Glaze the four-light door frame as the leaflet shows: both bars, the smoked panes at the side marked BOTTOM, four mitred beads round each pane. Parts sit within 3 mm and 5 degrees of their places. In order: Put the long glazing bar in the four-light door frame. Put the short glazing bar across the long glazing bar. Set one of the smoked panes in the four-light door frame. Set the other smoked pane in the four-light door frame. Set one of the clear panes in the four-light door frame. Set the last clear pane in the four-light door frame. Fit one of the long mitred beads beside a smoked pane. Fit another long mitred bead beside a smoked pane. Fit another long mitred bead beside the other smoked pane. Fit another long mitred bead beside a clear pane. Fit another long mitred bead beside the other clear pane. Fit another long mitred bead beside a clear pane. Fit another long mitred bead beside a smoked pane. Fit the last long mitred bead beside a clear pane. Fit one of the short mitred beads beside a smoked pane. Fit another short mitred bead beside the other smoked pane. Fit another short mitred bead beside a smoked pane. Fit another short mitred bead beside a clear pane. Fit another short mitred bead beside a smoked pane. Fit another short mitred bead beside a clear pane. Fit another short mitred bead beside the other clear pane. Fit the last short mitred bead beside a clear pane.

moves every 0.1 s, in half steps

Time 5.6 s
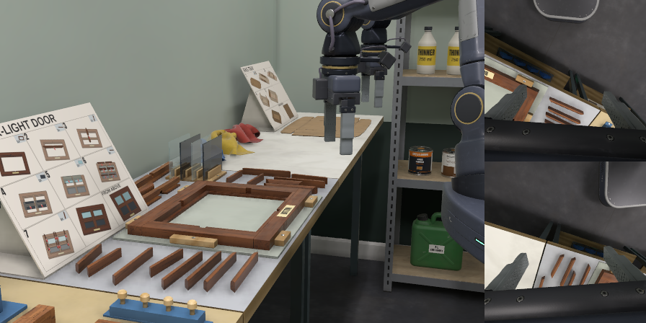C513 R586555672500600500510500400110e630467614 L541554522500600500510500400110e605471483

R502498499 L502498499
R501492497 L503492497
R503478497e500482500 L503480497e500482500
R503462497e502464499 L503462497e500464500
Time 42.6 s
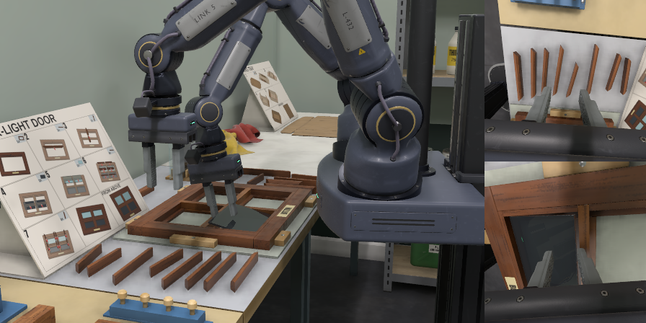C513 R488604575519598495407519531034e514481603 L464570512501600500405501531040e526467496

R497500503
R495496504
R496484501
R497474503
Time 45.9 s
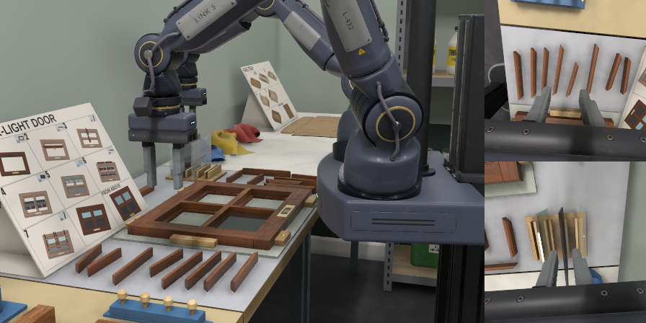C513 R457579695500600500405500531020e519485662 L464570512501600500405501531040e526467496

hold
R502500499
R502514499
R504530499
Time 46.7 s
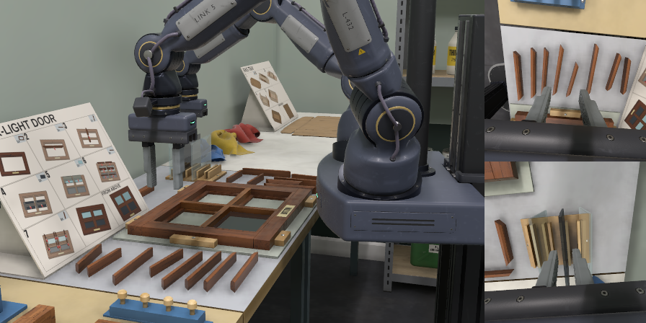C513 R457587695500600500405500531020e516488663 L463570512501600500405501531040e526467496

hold
hold
hold
R502496499
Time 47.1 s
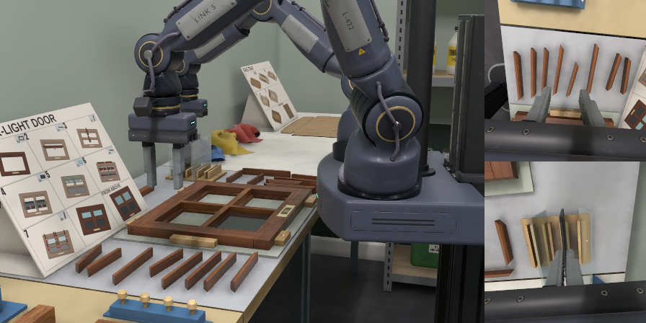C513 R457587695500600500405500531003e516488663 L464570512501600500405501531040e526467496

R502480499
R501460497
R497438486
R492428467
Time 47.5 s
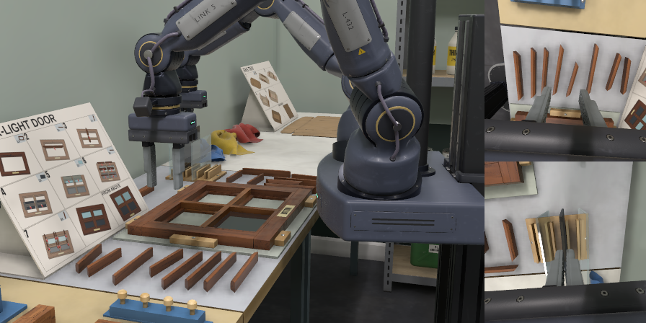C513 R457579693500600500405500531003e518485662 L464570513501600500405501531040e526467496

R477446427
R466474393
R460492370
R462494371
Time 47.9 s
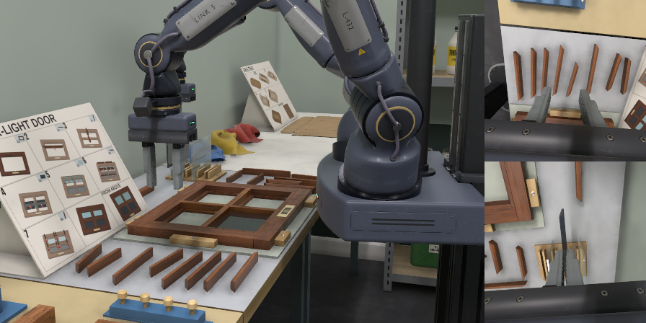C513 R449574671501600500405500531003e517480652 L463570512501600500405501531040e526467496

R470496370
R487496370e492490450
R531498384499500496500
R579500404495500491500
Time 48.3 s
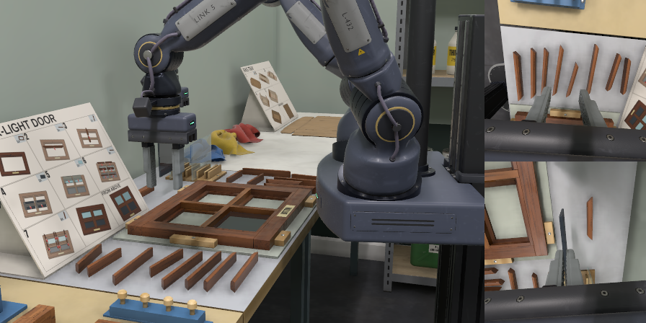C513 R451574646502600500405502531003e517477642 L463570512501600500405501531040e526467496

R615500418492500486500
R624500427490502480500
R627500433489502476500
R627500433487500477500
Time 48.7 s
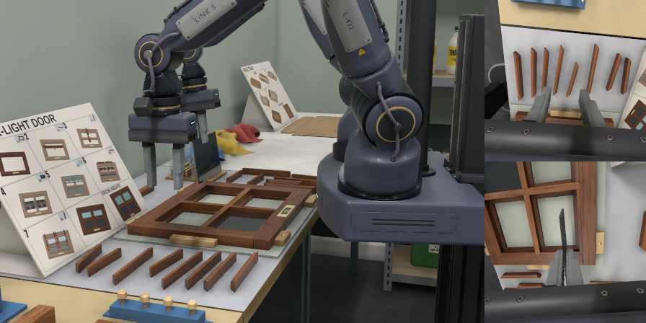C513 R475574631516599493407517531003e527468639 L464570512501600500405501531040e526467496

R627500435489500476500
R627500433489500476500
R628500432490500478500
R620502438491500482500
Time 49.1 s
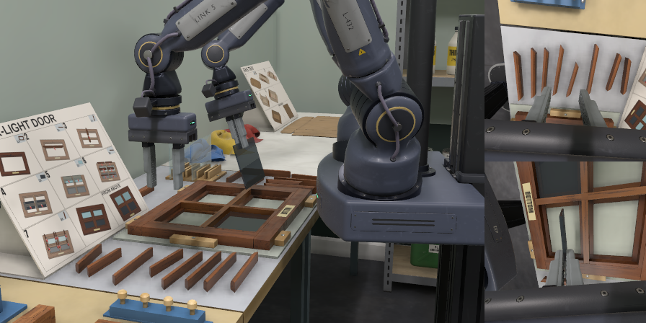C513 R501575617530594486410532529003e535463639 L464570512501600500405501531040e526467496

R595510451493500488500
R569520463
R538528481
R514530492499500498500
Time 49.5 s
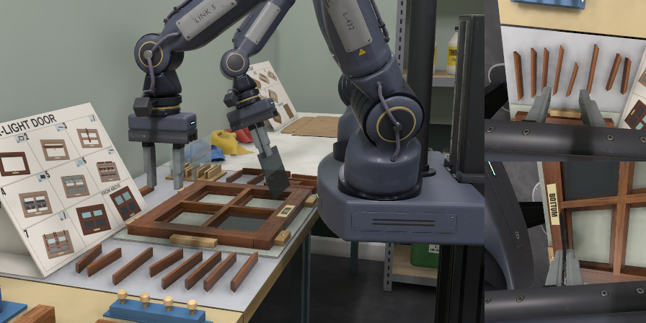C513 R513579611533593484412537529003e538462637 L464570512501600500405501531040e526467496

R504522499
hold
hold
hold
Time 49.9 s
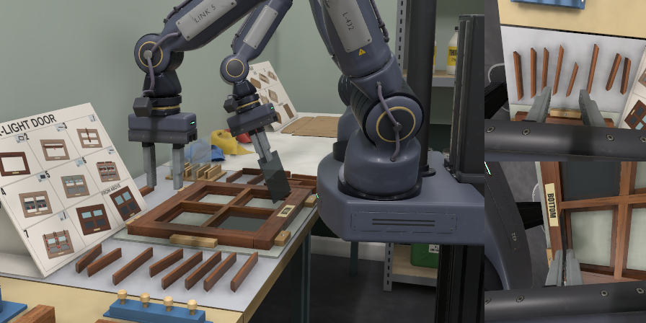C513 R513582611534593484412537529003e535463637 L464570512501600500405501531040e526467496

R503504501
R503510503
R504510505
R502508506
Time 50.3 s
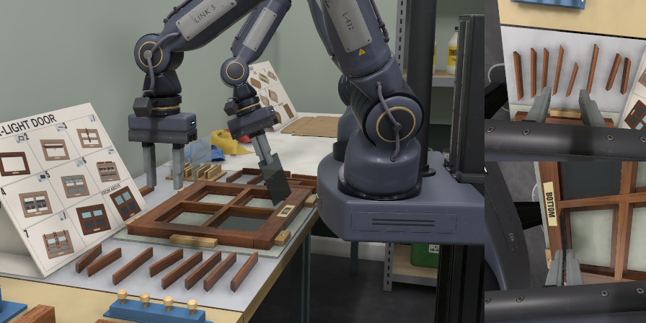C513 R513583611534593484412538529003e534464637 L463570512501600500405501531040e526467496

R502508499504500499500
R500508496507498497500
hold
hold
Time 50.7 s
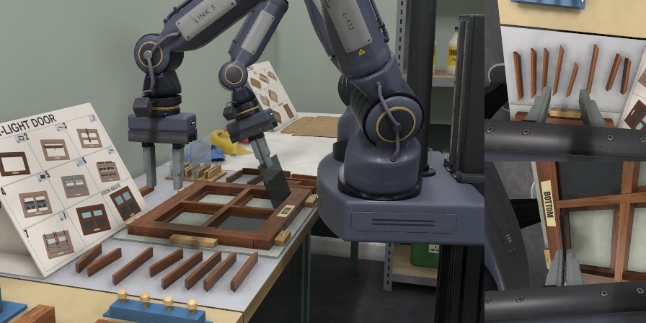C513 R513585610536593487412538529003e531465634 L463570512501600500405501531040e526467496

hold
R502506499502498499500
R503512497504498499500
R503512497
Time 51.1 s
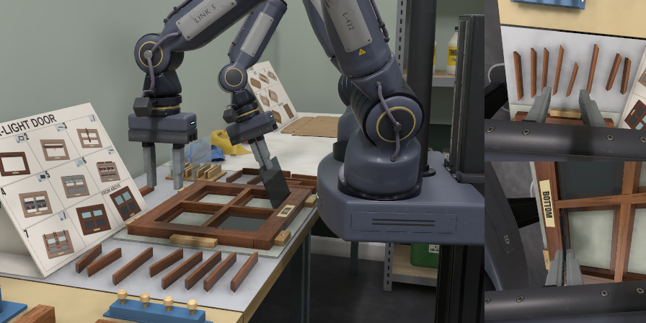C513 R513587610536593488412538529003e530465633 L463570512501600500405501531040e526467496

R504508499503500501531
R504504500500500500500
hold
hold
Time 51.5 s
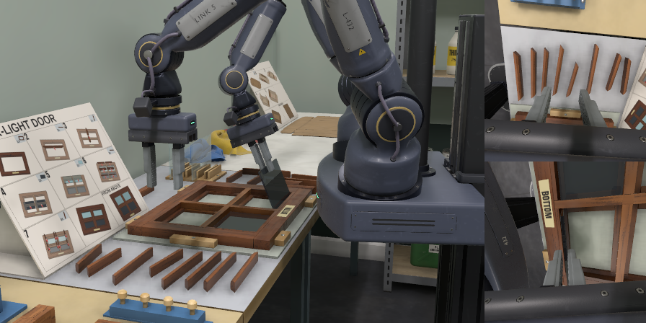C513 R513588610536593488412538529015e529466633 L464570512501600500405501531040e526467496

hold
hold
R500500500
R494502502
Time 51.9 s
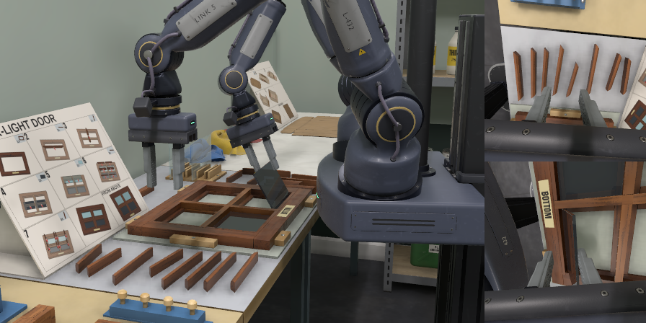C513 R513588610536593488412538529034e529466632 L464570512501600500405501531040e526467496

R487506505501500502500
R476514511502500506500
R468522512503500507500e477514502
R466528513502500512500
